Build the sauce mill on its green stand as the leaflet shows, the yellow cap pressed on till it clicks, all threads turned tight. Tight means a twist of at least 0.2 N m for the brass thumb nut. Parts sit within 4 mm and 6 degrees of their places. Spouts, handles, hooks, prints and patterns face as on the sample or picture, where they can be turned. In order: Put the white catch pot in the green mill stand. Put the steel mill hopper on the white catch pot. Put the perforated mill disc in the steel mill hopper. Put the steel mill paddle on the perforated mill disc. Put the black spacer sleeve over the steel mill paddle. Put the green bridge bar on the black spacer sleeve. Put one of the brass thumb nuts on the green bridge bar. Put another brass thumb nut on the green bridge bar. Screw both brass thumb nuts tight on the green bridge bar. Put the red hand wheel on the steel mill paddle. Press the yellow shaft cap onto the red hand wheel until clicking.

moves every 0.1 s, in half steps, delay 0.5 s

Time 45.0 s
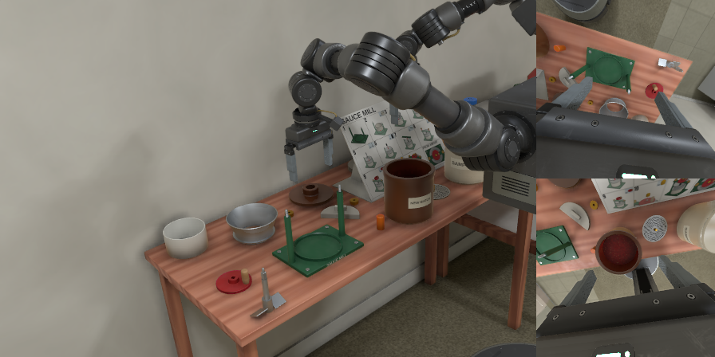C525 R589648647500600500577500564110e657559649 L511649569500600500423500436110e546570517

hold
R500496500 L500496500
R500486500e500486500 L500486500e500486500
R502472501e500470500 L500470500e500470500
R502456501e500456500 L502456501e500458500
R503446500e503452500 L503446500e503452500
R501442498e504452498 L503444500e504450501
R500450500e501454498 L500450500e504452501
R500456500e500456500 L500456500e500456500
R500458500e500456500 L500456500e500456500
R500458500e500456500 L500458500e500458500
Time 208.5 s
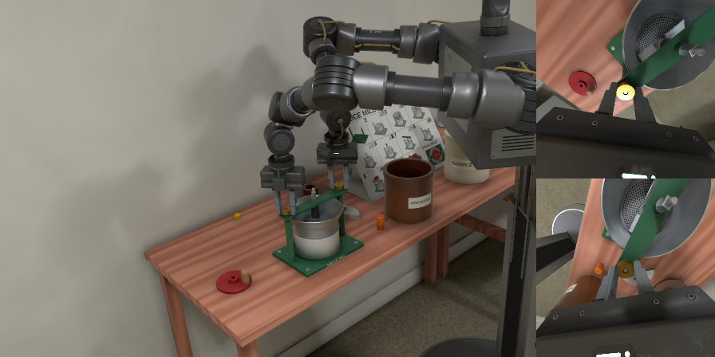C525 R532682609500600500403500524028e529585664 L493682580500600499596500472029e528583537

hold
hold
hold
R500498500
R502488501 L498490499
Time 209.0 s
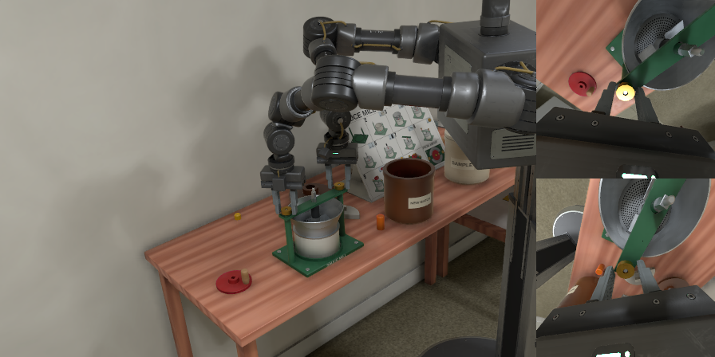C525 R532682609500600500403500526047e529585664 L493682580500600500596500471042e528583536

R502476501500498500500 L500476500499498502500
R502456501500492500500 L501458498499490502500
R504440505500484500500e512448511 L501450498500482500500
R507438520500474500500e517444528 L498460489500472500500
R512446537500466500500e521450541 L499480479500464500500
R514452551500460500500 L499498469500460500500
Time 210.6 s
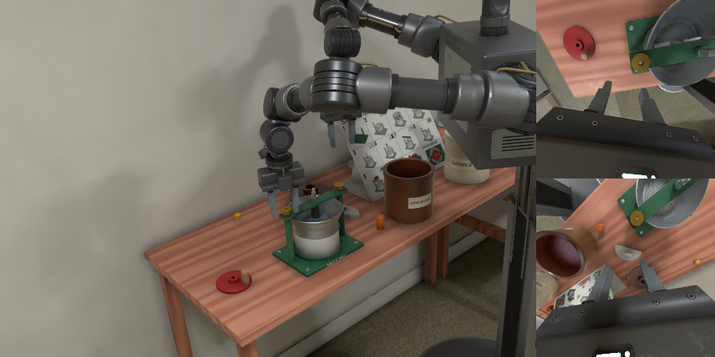C525 R537657628500600499403500475048e540565685 L492676568500600500597500524048e526581523

R518456559500460500500e564478554 L497522468500462500500
R517458561501460498500e568472549 L499526479498464499500
R517458561500460500500e572474544 L498526489500470500500
R518458559500462500500e569484545 L501520496500480500500
R518456559500462500500e570486540 L500514497500488500500
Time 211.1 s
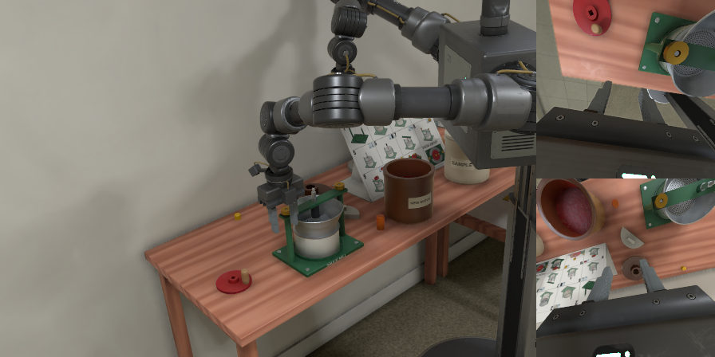C525 R542645645499600499420499441048e554556701 L491681556500600500581500558048e526585513

R516462552503466500500e561484532 L500506500500494500500
R513468545503470500500e553488523
R510478530501478498500e535496517
R505484519500486500500
hold
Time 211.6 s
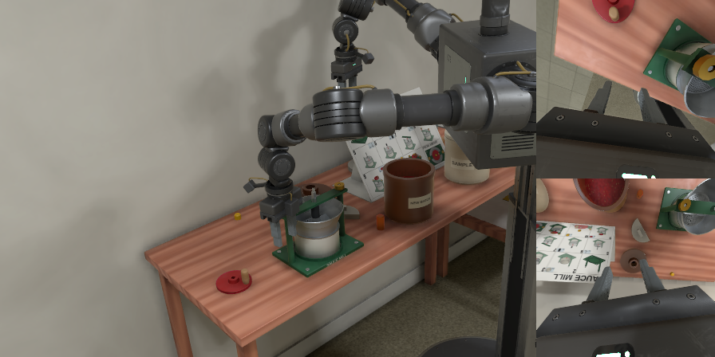C525 R546635659500600499442499419048e572550714 L491687552501600500564499576048e525591508

hold
hold
B501500499
B509500495
B523500488
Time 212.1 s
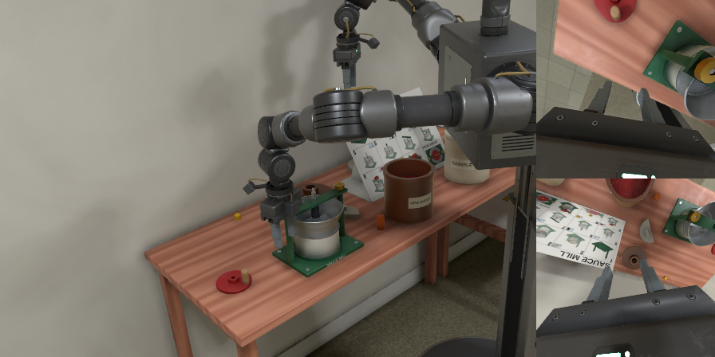C525 R550628669500600499463499407048e584549720 L491687552501600500562499578048e525592508

B538499480
B550499474
R486506505 L489508504498500499500 B555499472
B554499473
B546499476
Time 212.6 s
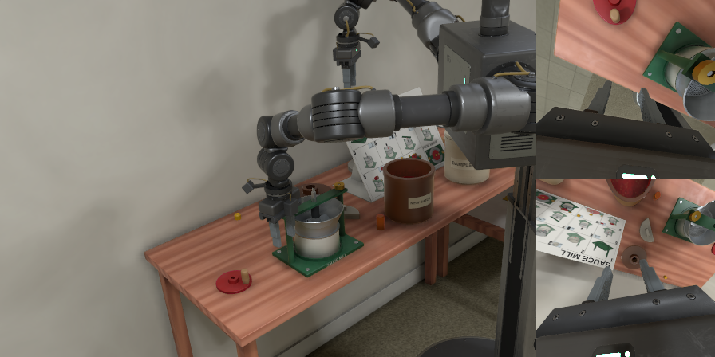C525 R549627670499600500462499408048e584549720 L489687553500600501563499578048e524592509

B534499482
L508492496 B517500491
hold
R509496494
hold
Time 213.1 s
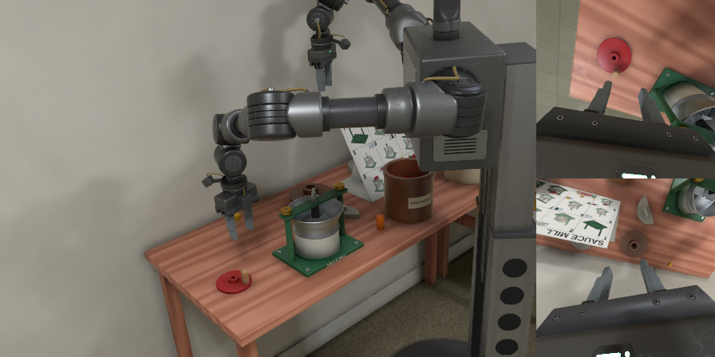C525 R529628680500600499453500412048e572549726 L459688569501600500570499571048e493592521

hold
L496504502
hold
hold
hold
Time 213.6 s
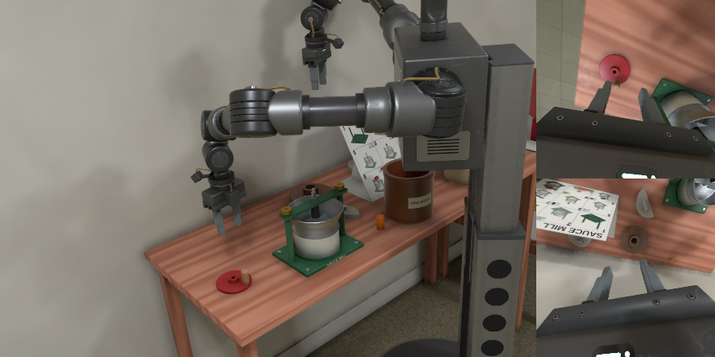C525 R527628682500600499451499413048e567549728 L454687573501600500572500570048e482592526

hold
hold
L497510498500496500504
L498520493500490500500
L498538486500482500500
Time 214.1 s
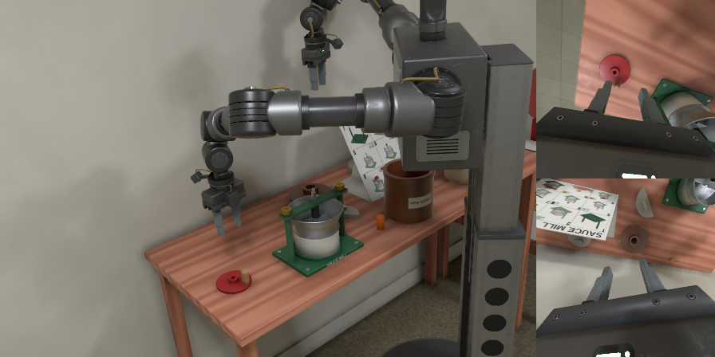C525 R526628682500600499451499413048e567549728 L454687573501600500572500570048e482592526

L499556479500474500500
L496574472500466500500
L493584470500462500500
L493584472500464500500
L495576476499470502500
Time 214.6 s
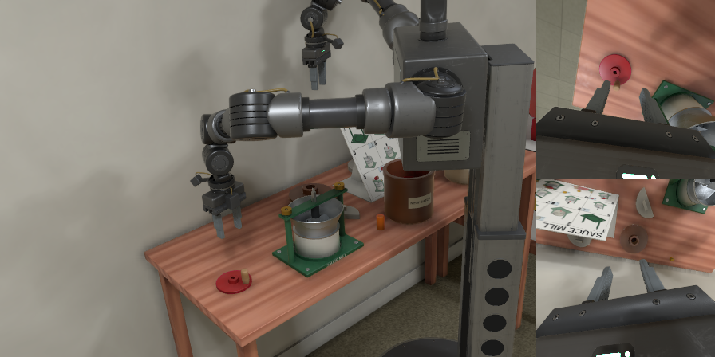C525 R526628682500600499451499413048e567549728 L453690572500600500568500573052e482593525

L497558485500482503500
L500538493502492501500
L500516497
L500506500
L500500500499500502500
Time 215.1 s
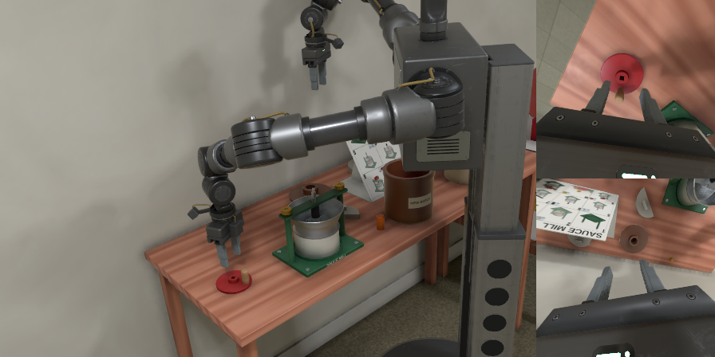C525 R526628682500600500451499413048e567549728 L452709566501600500544500590052e483607523

hold
L500498500
hold
hold
hold
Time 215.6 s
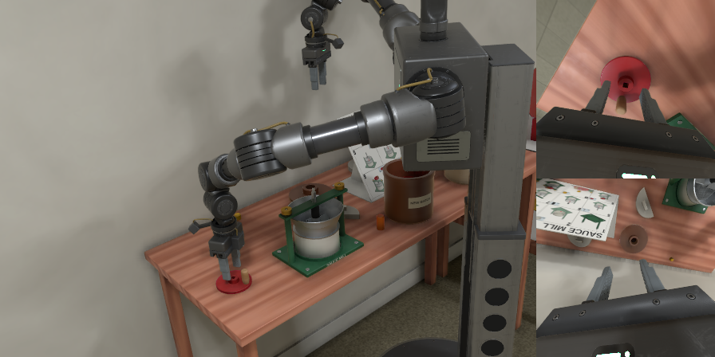C525 R526628682500600500451499413048e567549728 L452716564500600500539499592052e484614523

L500506500
L500514500
L503524500
L503528500
L503526500
L499516502
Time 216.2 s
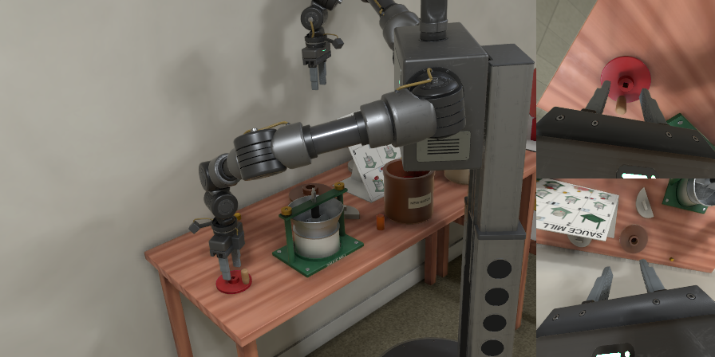C525 R526628682500600500451499413048e567549728 L452716564500600500539500592052e484614523

L499508502
hold
hold
L501500498501500498460
L501500498501500498460
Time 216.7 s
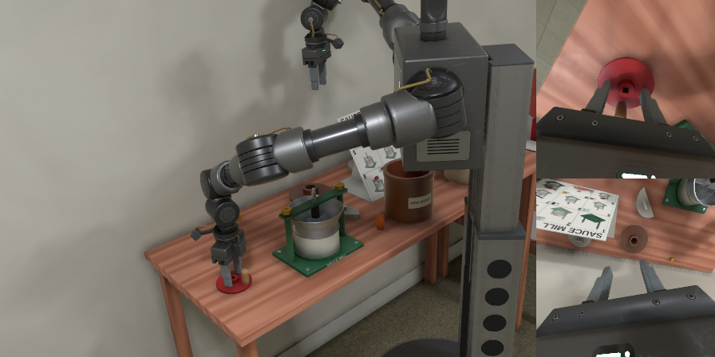C525 R526628682500600500451499413048e567549728 L452722564500600500539500592052e484618525

L500500500500500500460
L500500500500500500460
L500498500500500500465
hold
hold
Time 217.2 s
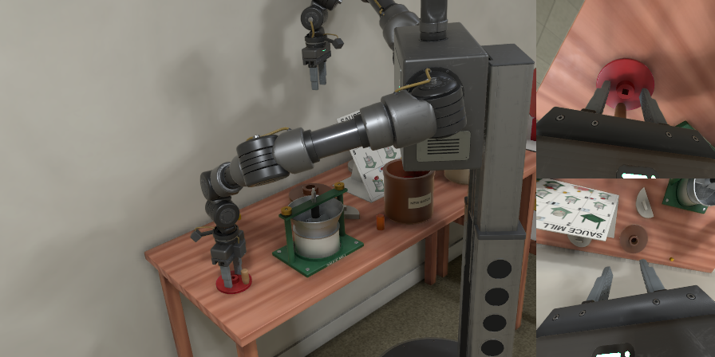C525 R526628682500600500451499413048e567549728 L452723564500600500539500592052e484619525

hold
hold
hold
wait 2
L500488500
L503474500500498500500
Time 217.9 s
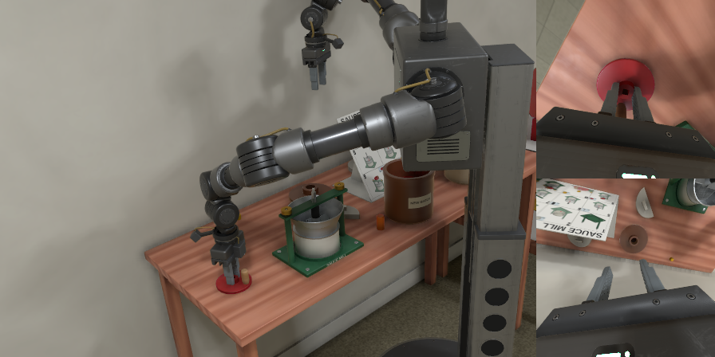C525 R526628682500600500451499413048e567549728 L452723564500600500539500592024e484619525

L509452504500492500500
L517432508500484500500
L526412512500476500500
L531400516500472500500
L533394515500470500500e493436480
L534392518500468500500e497422488
L537394518498468499500e500402500
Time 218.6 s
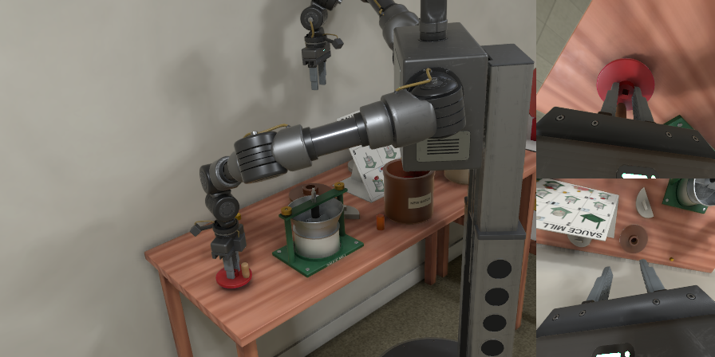C525 R526628682500600500451499413048e567549728 L453716565500600500535500594024e484615523

L541394521500466497500e504398508
L555406527500464497500e509402512
L566416532500464500500e509426517
L578434539498466499500e511438526
L586446545500466497500e511444536
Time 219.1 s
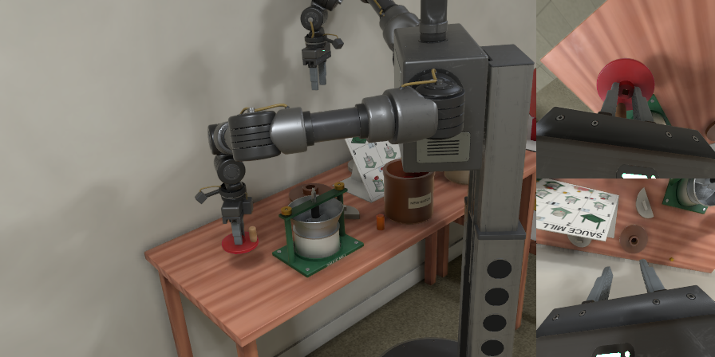C525 R526628682500600499451499413048e567549728 L460694568499600501514500599024e482600517

L596462548500466497500e509460544
L598470549500466500500e506476548
L600474551500468500500e509480557
L597476551501468498500e518464569
L596484548501468498500e520466573
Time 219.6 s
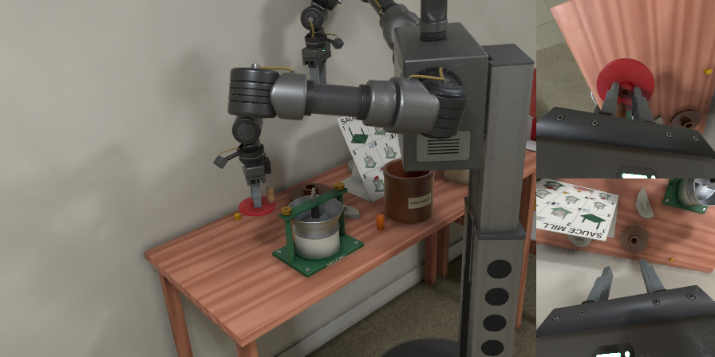C525 R526628682500600500451500413048e567549728 L474671575499600500483500599024e484579520

L587494544500468500500e517484571
L564514531501476498500e509510554
L537530518500484497500
L514532505
L502522501500496500500
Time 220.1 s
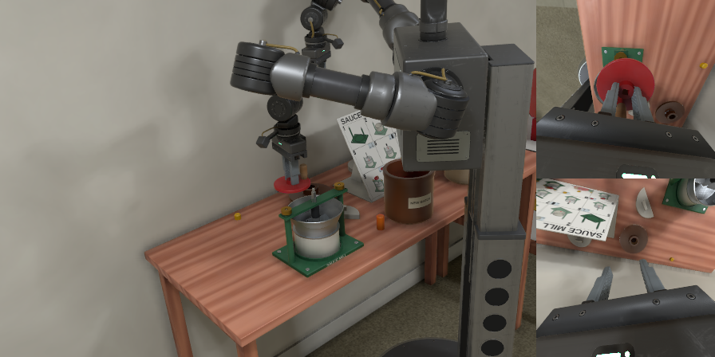C525 R526628682500600500451500413048e567549728 L501663589499600500453500588024e487570533

L500510500
hold
hold
hold
hold
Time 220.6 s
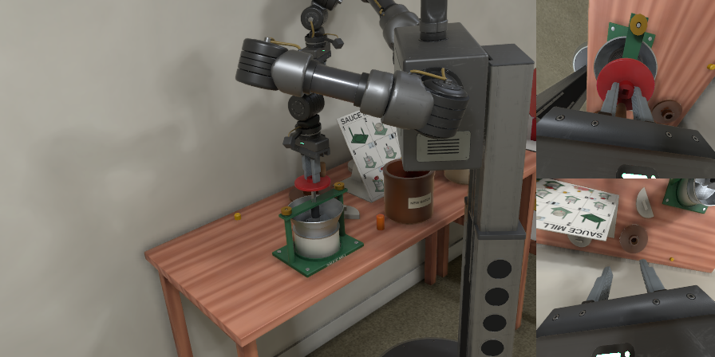C525 R527628682500600499451499413048e567549728 L512667595500600500440500580024e489571545

hold
hold
L501498498
hold
hold
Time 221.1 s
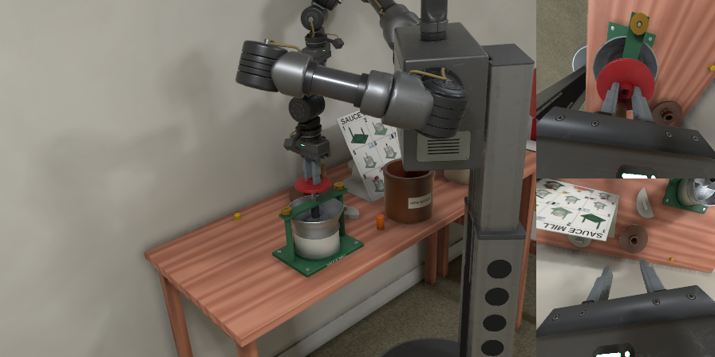C525 R527628682500600499451499413048e567549728 L513668595500600500439500580024e489572546

hold
hold
hold
L500500500
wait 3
L501500498
L501502498
L501504498
L501506498
